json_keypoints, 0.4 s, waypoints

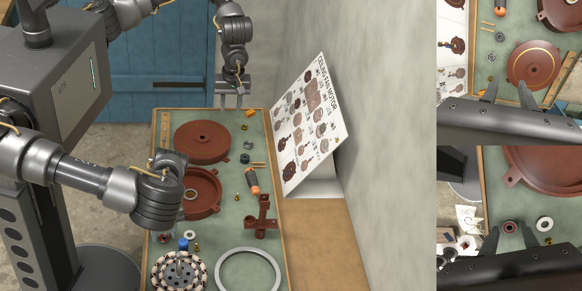R 371 -62 33, 0 0 -100, 82 57 0, 44. L 431 382 169, 0 0 -100, -94 -33 0, 39. Base. Camera 761 -950 1294, -19 70 -69, 95 30 4
{"right": {"points": [371.7, -61.7, 153.0, 345.2, -79.7, 33.0, 397.8, -43.7, 32.9]}, "left": {"points": [431.7, 381.7, 288.6, 403.4, 371.9, 168.8, 458.9, 391.1, 168.5]}, "base": [0.0, 0.0, 0.000]}

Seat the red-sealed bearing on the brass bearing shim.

{"right": {"points": [371.7, -61.6, 151.0, 345.5, -79.6, 31.0, 398.0, -43.4, 31.0]}, "left": {"points": [431.1, 381.8, 288.8, 403.0, 371.9, 168.9, 458.4, 391.2, 168.7]}}
